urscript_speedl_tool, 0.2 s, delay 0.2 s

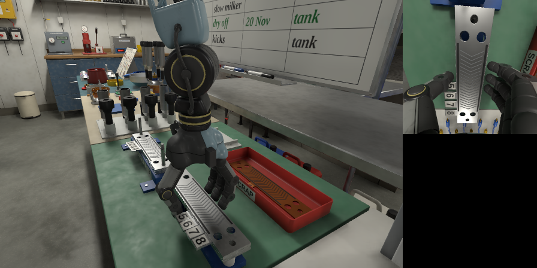R -5 327 394, 3 100 2, 88 -3 48, 72, tips 0 -49 175, 30 46 178, 0 46 178, -30 46 178. Base. Camera 380, 1 40 92, 100 -1 0

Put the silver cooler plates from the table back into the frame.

speedl(in_tool([0.000, 0.000, 0.000, 0.00, 0.00, 0.00]), a=5)
rq_move(154)
set_thumb([0.000, 0.031, 0.000])
set_index([0.000, -0.029, 0.000])
set_middle([0.000, -0.032, 0.000])
set_ring([0.000, -0.032, 0.000])
set_base([0.000, 0.000, 0.00])
